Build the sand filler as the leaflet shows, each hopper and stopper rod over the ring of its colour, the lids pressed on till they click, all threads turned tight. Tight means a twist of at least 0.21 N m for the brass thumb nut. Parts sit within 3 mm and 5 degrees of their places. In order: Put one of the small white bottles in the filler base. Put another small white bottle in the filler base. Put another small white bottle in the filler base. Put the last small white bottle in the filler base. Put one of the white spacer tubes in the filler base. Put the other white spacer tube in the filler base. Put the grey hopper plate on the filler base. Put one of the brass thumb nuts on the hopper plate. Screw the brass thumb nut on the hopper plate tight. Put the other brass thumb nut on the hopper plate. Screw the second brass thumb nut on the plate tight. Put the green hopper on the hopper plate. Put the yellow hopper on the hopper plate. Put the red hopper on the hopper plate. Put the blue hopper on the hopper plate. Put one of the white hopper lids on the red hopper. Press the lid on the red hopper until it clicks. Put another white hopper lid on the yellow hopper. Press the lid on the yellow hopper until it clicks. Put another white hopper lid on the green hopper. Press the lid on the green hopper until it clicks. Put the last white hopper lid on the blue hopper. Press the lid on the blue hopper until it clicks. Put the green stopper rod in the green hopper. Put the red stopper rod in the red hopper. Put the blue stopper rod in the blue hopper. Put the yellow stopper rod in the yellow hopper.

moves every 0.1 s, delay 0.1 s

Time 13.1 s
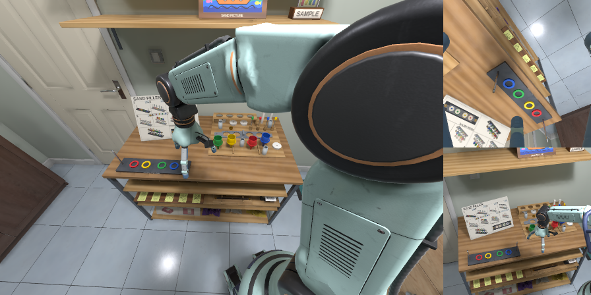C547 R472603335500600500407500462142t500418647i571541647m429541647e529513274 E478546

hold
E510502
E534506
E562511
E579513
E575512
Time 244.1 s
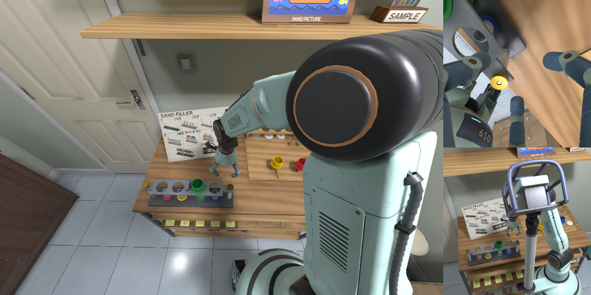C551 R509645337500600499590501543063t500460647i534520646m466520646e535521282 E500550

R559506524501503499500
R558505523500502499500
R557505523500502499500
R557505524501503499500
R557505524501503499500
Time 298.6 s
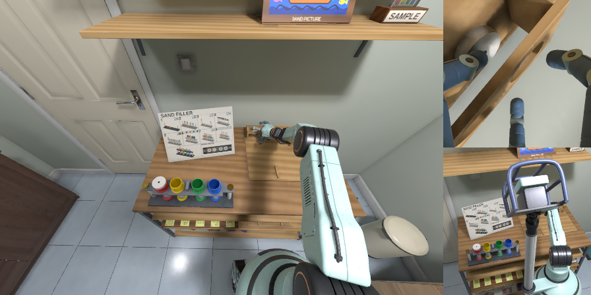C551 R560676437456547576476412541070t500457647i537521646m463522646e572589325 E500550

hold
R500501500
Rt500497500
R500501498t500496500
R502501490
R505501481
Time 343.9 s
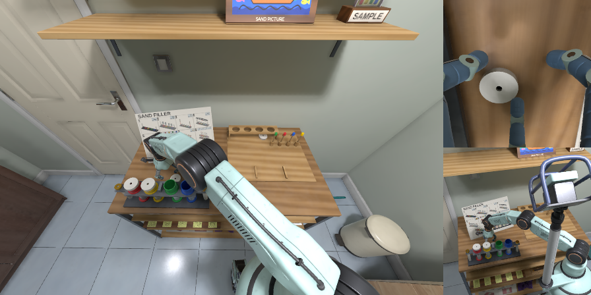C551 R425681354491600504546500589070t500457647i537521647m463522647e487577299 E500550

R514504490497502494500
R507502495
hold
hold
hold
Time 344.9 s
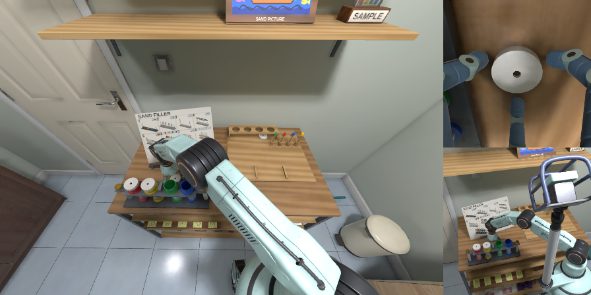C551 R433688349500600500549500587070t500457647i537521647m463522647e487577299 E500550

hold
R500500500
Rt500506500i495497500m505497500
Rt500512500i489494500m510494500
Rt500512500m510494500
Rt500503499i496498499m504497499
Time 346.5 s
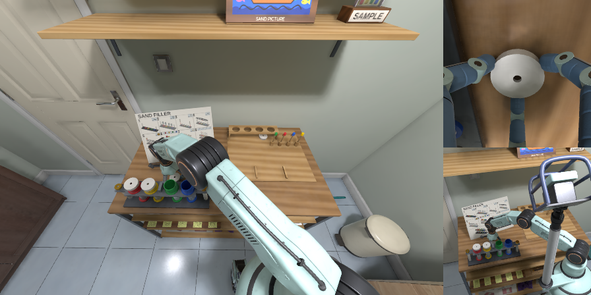C551 R433684349500600500549500587053t500466647i530517646m470518646e488575299 E500550

R500439500
R501437498
R503444490500504500500
R506453480500509500500
R510465464500519499500t500506498m507494498
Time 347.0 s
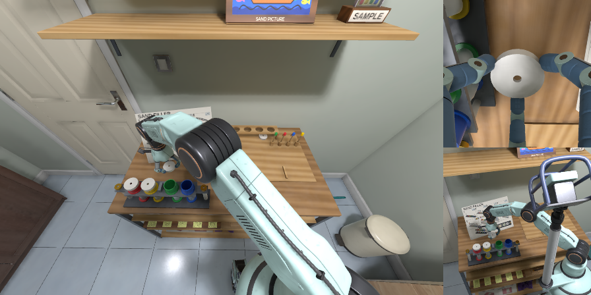C551 R434654347500600500551500586053t500466647i530517646m470518646e493556293 E500550

R514477451499527499500
R515485449499528500500
R514491456500525500500
R509501472500516499500
R504509487499508499500
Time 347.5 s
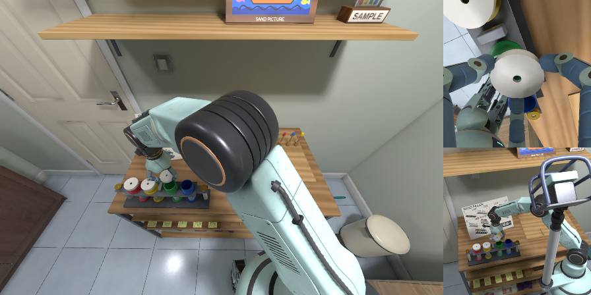C551 R440641325500600501582500557053t500466646i530517646m470517646e501534279 E500550

R500508496
R500503499
hold
R500500500
hold
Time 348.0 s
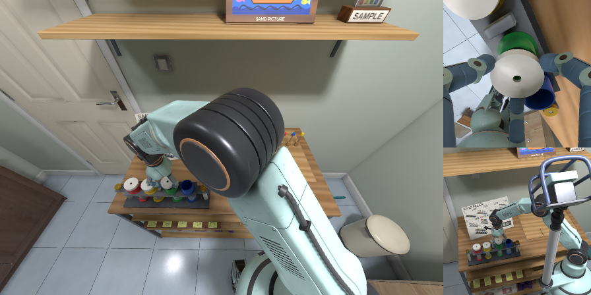C551 R441644321500600500586500551053t500466646i530517646m470517646e501534278 E500550

R499504501498500498500
R498507501496500496500
R497508502496500496500
R498507502496500496500
R499506501
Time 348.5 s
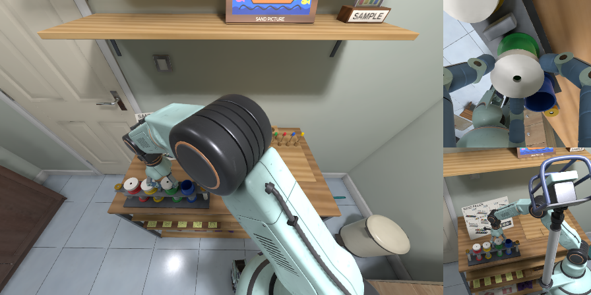C551 R441646321505600495586498551053t500466646i530517646m470517646e498538280 E500550

R500506500
R501504499
R503502498501500501500
R503501499502500504500
R502501499503500506500
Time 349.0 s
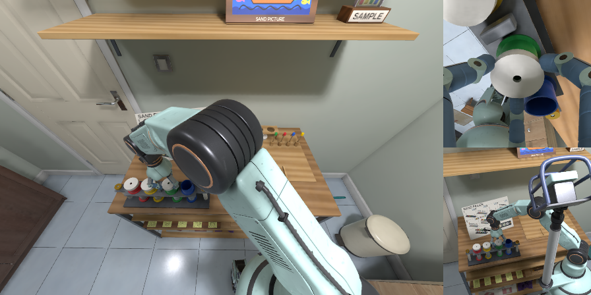C551 R441648321506600494586498551053t500466646i530517646m470517646e497539281 E500550

R501503499503500506500
R500503500503500505500
hold
R500501501
R499501501
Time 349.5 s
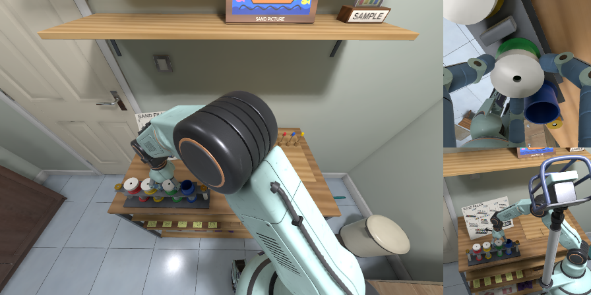C551 R441650321498600499586503551053t500466646i530517646m470517646e500536280 E500550

hold
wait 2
Rt500503499i497498499m504497499
Rt500500501i499500500m501500500
Rt500498500i502501500m498501500
Rt500497500i503502500m497502500
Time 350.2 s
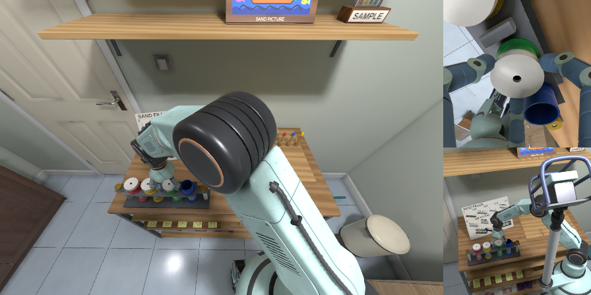C551 R441650321498600499586503551055t500465647i530517646m469518647e500536280 E500550

hold
Ri501501500
Rt500499500i501500500
Rt500499500i501500500
R500496500
R500488500
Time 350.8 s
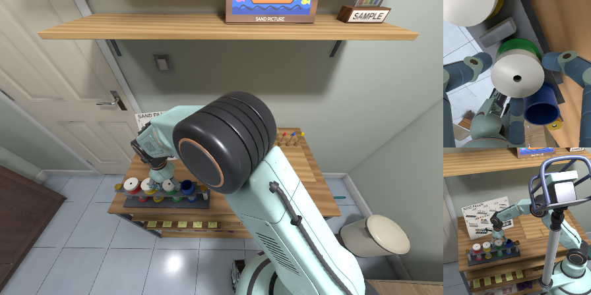C551 R441650321498600499586503551061t500462647i534519646m466519647e500536280 E500550

R500487499t500505500i496498500m504498500
R500493499
R500499500t500505500m504498500
Rt500505500i496498500m504497500
Rt500505500i496498500m504497500
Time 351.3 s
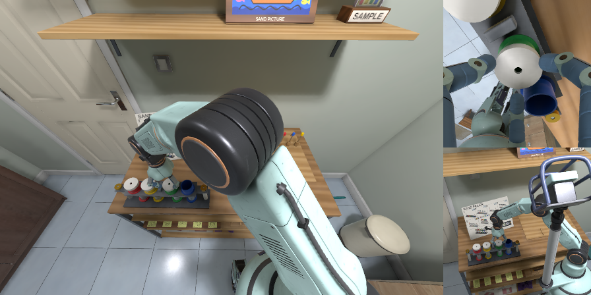C551 R441646321498600499586503551053t500466647i530517646m470517647e501534279 E500550

Rt500505500m504497500
Rt500505500i496498500m505498500
Rt500505500i496498500m505498500
Rt500505500m505498500
Rt500505500i496498500m504497500
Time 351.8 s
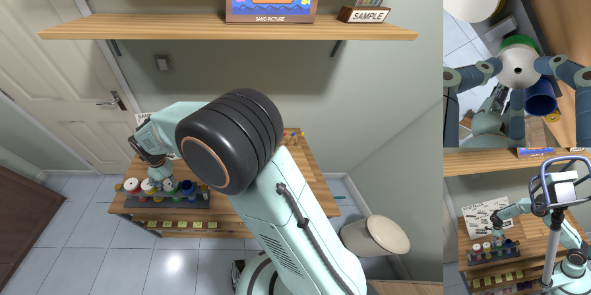C551 R441646321498600499586503551038t500474647i525514646m476514647e501534279 E500550

Rt500505500m504497500
Rt500505500i497498501m504497500
Rt500505500i497498500m505498500
Rt500505500i496498500m505498500
Rt500505500i495497500m505498500
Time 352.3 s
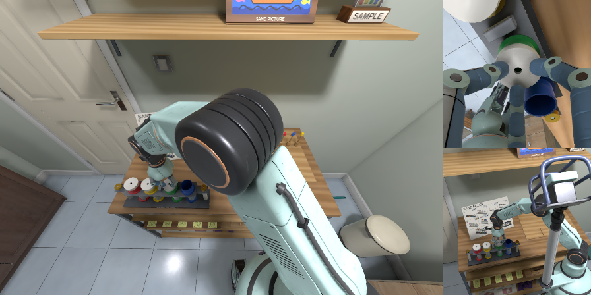C551 R441646321498600499586503551025t500482647i520512647m482510647e501534279 E500550

Rt500505500m504497500
Rt500505500i496498500m504497500
Rt500504500i495497500m505497500
Rm505497500
Ri495497500
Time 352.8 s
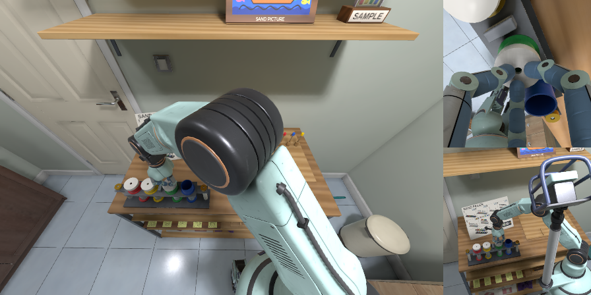C551 R441646321498600499586503551011t500489647i514508647m489507647e501534279 E500550

Ri495497500
Rt500504498i495497497m505497497
R500502500t500501500i498499500m500500499
R500506500m499500500
R500508500t500499501
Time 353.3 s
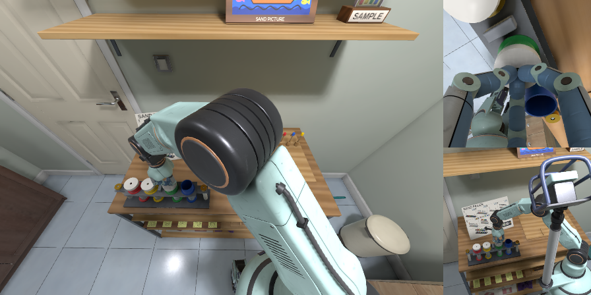C551 R441646321498600499586503551002t500491646i509505646m492504646e501534279 E500550

R500509500t500499500
R500512500
R500515500
R500517500m499501501
Ri500500501m500501501
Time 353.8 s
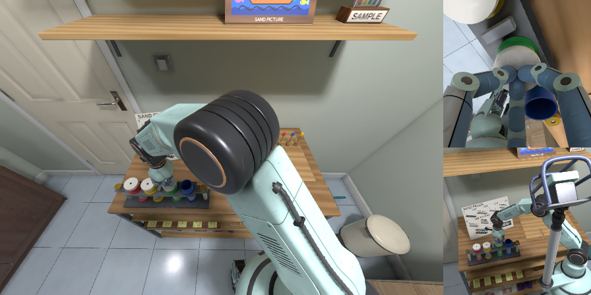C551 R440648322497600499586503551003t500491646i508505646m492504645e500535280 E500550

R500518500t500504499i495497498m505498498
Rt500508496i489494494m511494494
Rt500513493i484491490m516491490
Ri485490490m515491490
Rt500513493i483489488m517490488
R502512500t500515492i481488486m519489486
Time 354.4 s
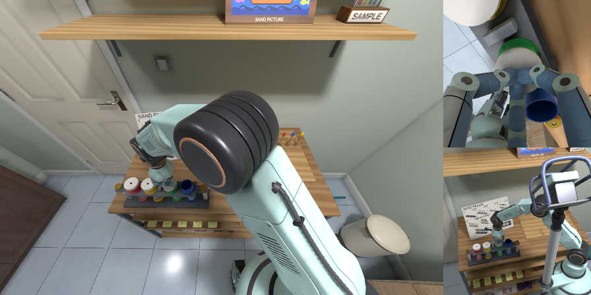C551 R440648322496600499586504552000t500494644i505504644m494503644e500535280 E500550

R502506500t500516491i480488485m520488485
R502498500
R502490500
R501488501t500515491i481489486m519489486
R500493500t500499500i500499500m501500500
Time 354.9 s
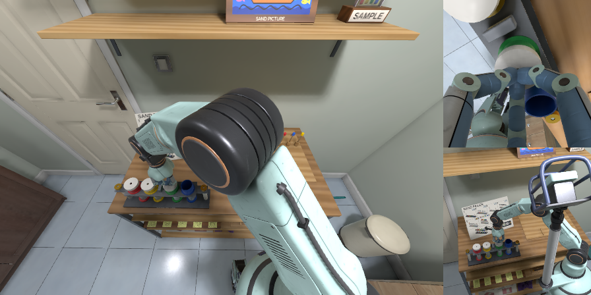C551 R441645321497600499586503551000t500494644i505503644m494503644e501534279 E500550

Rt500505497i492495495m508495495
Rt500511494i486491490m515492490
Rt500511494m515492490
R501496501500499500500i487492491m514492491
R504489502500498500500t500507496i490494494m510494494
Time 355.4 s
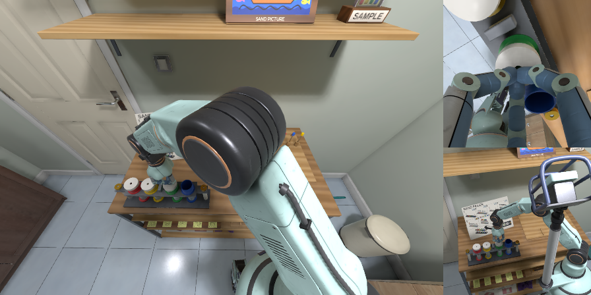C551 R441644321498600499586503552000t500493644i506503644m494503644e502534279 E500550

R509488507501492502500t500502498i495497496m505497496
R516494512501482503500t500484502i512507502m488507502
R524501518501473505500t500465503i532518503m468519503
R529504523501468506500t500461502i538522502m463522502
R532506525501465507500t500470500i530517501m471517501
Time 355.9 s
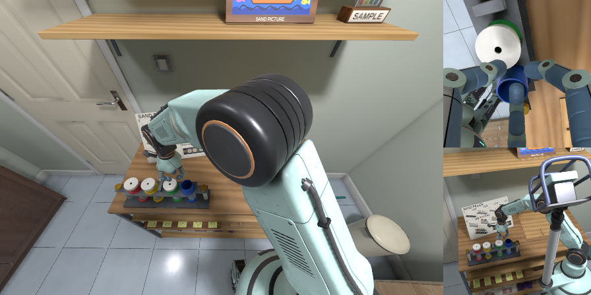C551 R449641328492600499565506575038t500470648i522513647m477513647e508530280 E500550

R533506526500464507500
R532506526500464506500t500495499i505503499
R533507527499463506500t500499500i501501500
R533507526497463506500
R532507526497464506500
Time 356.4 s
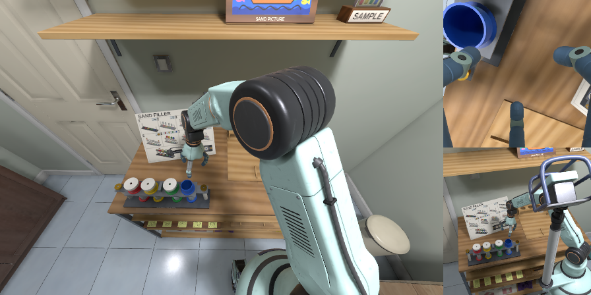C551 R467644342484598489503512599086t500449647i544525647m456525647e517531289 E500550

R531507526496464505500
R532507527495464504500
R532507527495464504500
R531507526495464503500
R531507526494464502500
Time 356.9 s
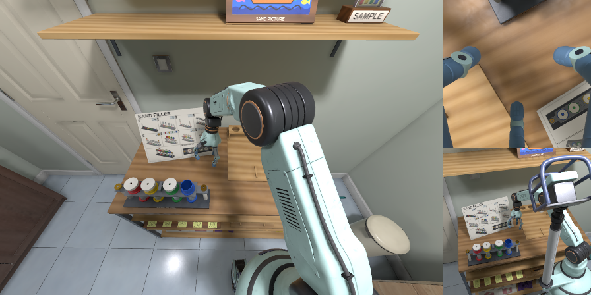C551 R485648355489595470440517578086t500449647i544525647m456525647e523543303 E500550

R531507527494463501500
R531507526494464500500
R531507526494464499500
R530507525494465498500
R530507525494465498500
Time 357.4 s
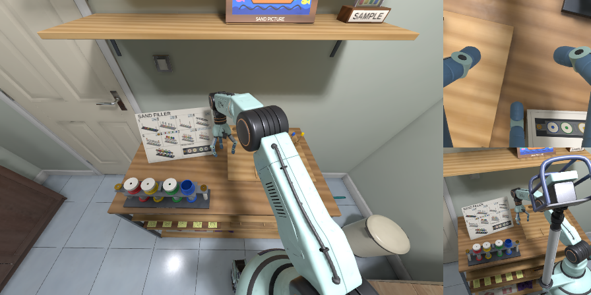C551 R503651369512590459405522520086t500449647i544525647m456525647e523564317 E500550

R530507525495464497500
R530508525496464496500
R530507524496463495500
R530507524497463494500
R531507525498463493500
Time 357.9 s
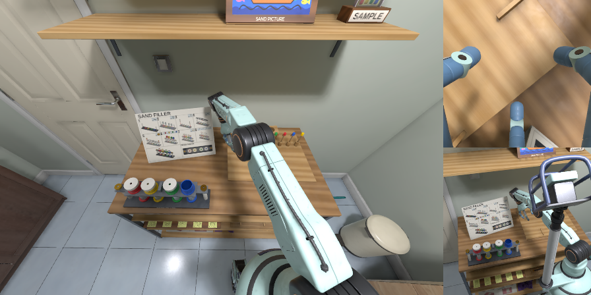C551 R521655383543585469415527455086t500449647i544525647m456525647e522583322 E500550

R530507525498464493500
R530507524499464493500
R531507524500464493500
R532506524501463494500
R532506523502463494500
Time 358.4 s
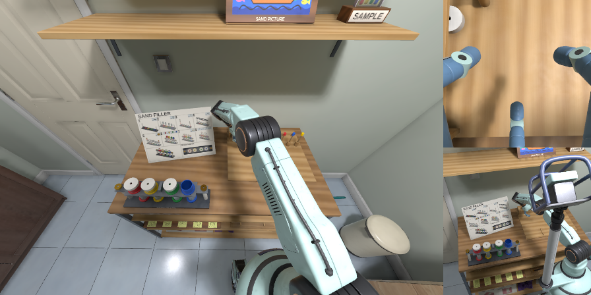C551 R539659397564577503466532412086t500449647i544525647m456525647e523575321 E500550

R532506523503463494500
R532506523504464494500
R532506524505463495500
R532507524505463495500
R530507521505465496500
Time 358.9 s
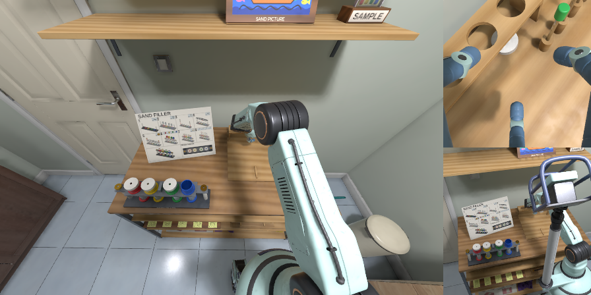C551 R557661412555568548532537413086t500449647i544525647m456525647e534561318 E500550

R526506518505469498500
R521505515504474499500
R515505511503480499500
R510504506501486500500
R504502502500493501500
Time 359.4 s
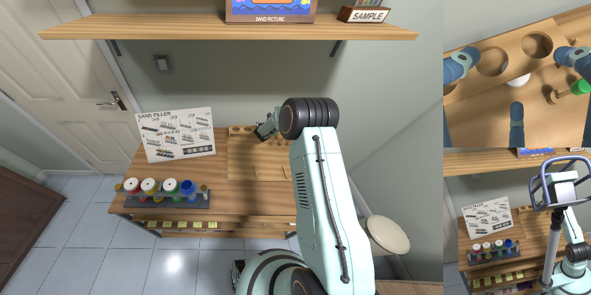C551 R569664421528562574571539441086t500449647i544525647m456525647e551558319 E500550

hold
hold
hold
R499506501
R499511503
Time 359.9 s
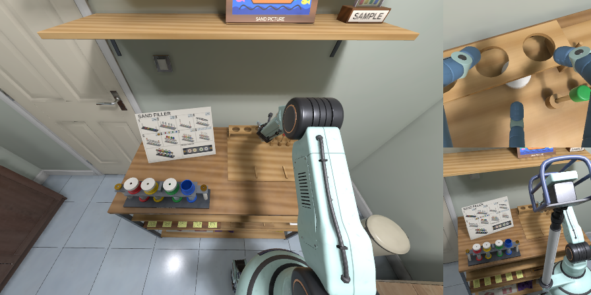C551 R569665421526562574571539442086t500449647i544525647m456525647e552558319 E500550

R502513511
R506512519501500500500
R508511522
R508510522
R508511523
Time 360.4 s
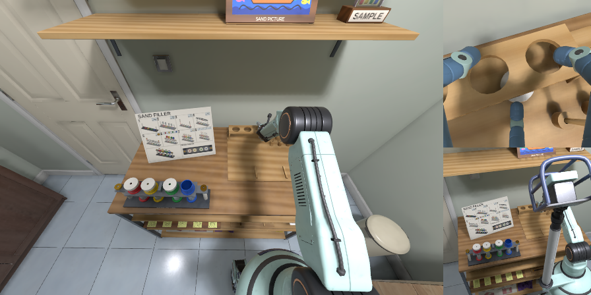C551 R572672431526561574571540442086t500449647i544525647m456525647e554570323 E500550

R508511521
R505510514
R502509507
R500505502
hold
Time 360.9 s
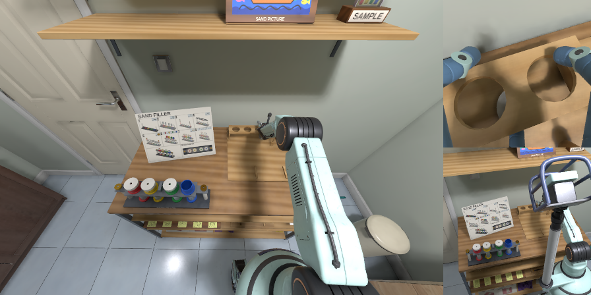C551 R574676437526561575571540442084t500449647i544525647m458524647e555578326 E500550

R500501500
Rm498502500
Rm497502500
R500502501m496503500
R500503501
Rm495503500
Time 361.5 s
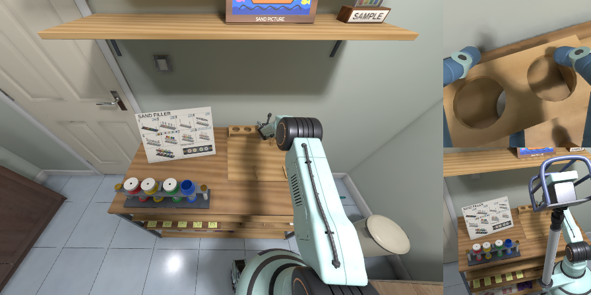C551 R574677437526561575571540442084t500449647i544525647m459524647e555579326 E500550

R500503500m494504500
Rm493504500
hold
R499503499m492505500
R493502492m491505500
R487502484m490506500
R484502479
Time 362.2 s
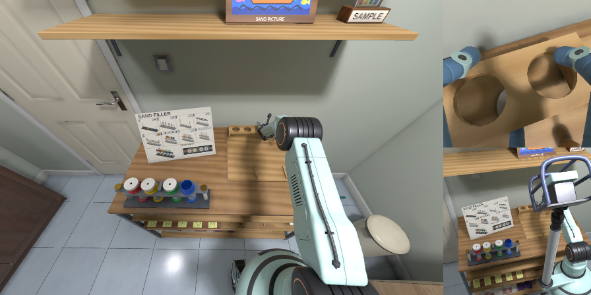C551 R573677436526561575571540442083t500449647i544525647m459524646e554578326 E500550

R483502477m489506500
R482503476m489506500
R482503476m488506500
R482503476
R482503477m487506500
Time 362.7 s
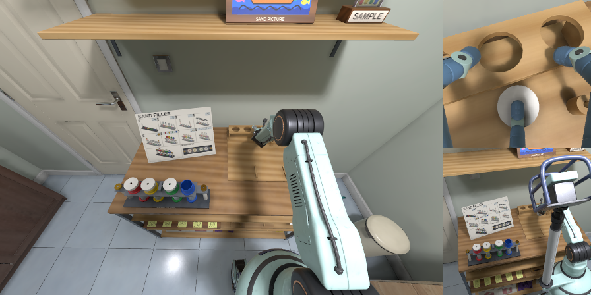C551 R564677424526561575571540443084t500449647i544525647m459525647e549569323 E500550

R483503478
R486503481m486507499
R492503489m486507499
R497503496
Rm485507499
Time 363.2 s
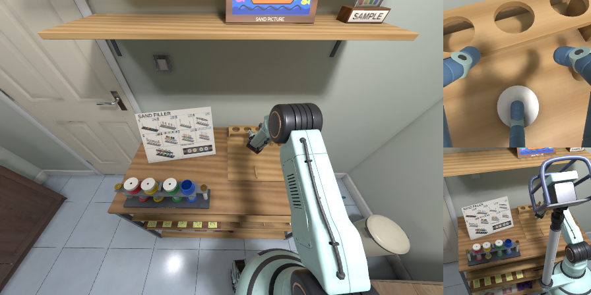C551 R557676414526561575571540443084t500449647i544525647m458524646e545564321 E500550

R500504499m486508499
Rm486508499
R500502500
R500493500m485509500
R500484499499501500500
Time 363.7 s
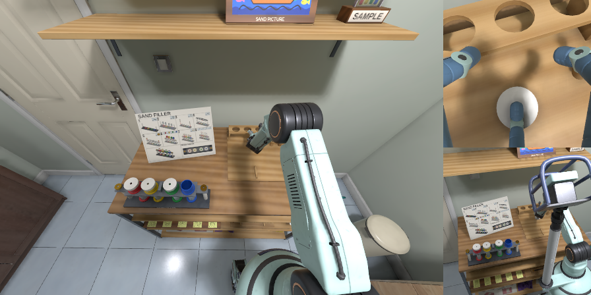C551 R557676414526562574571540442086t500449647i544525647m455525646e545563321 E500550

R500481495497505501500
R499484491495509502500t500505500i496498500m504498500
R499491486492516504500m509495500
R498497482489521506500t500505500i496498500m511494500
R497499478487525508500t500504500i496497500m511494500
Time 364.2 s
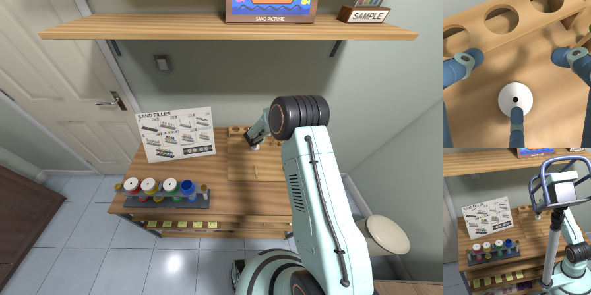C551 R557669409535569563558537427086t500453647i541524647m449529646e542556317 E500550

R497500476487527510500m511494500
R497501475487528513500t500503499i496497499m504498500
R497502477487530515500t500515497i482490496m516491498
R497505485488532517500t500502500i497499500m503498500
R498511501491532518500t500497501i503502501
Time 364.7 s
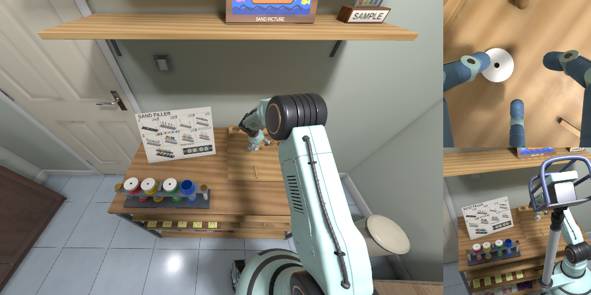C551 R555669396540588525506525403059t500463645i530517645m464521646e540555316 E500550

R500515514493532518500m497502501
R500517520495531519500
R500517520498529519500
R501516519500528518500
R501513516501524514500
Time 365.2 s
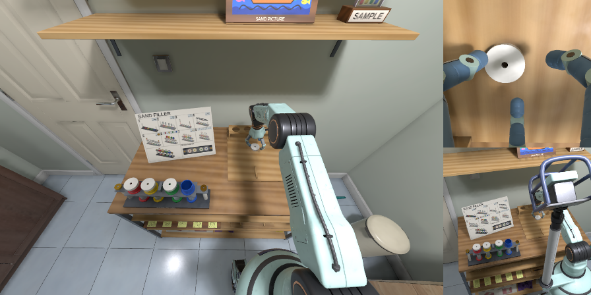C551 R554678403513599499446507416070t500457647i537521647m463522647e548574325 E500550

R500510511502517510500
R500506507502510506500
R500502503501504503500
hold
hold
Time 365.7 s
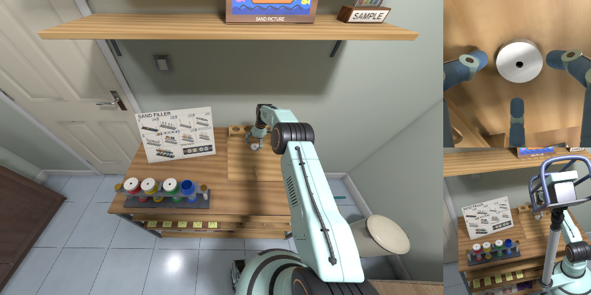C551 R554681408500600500428500431070t500457647i537521647m463522647e553585327 E500550

R501507498
R501514497
R501516497
R501514499
R500508500
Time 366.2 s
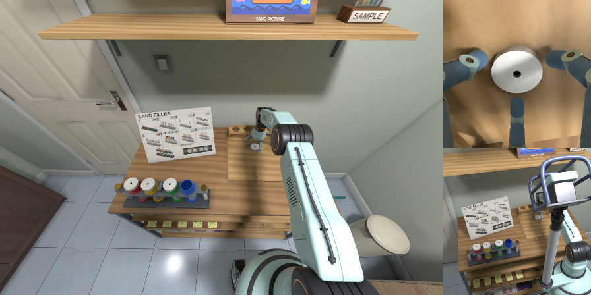C551 R555686406500600500428500431070t500457647i537521647m463522647e553586327 E500550

R500502500
hold
Rt500506500i495497500m505497500
Rt500512500i489494500m510494500
Rt500512500m510494500
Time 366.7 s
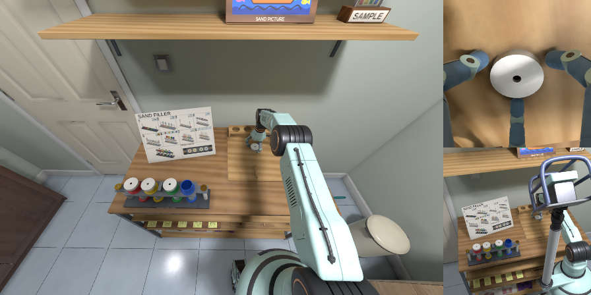C551 R555688406500600500428500431061t500462647i533519647m466519647e553588328 E500550

Rt500504499i495497499m505497499
Rt500505498i493496497m508495497
hold
Rm507496498
hold
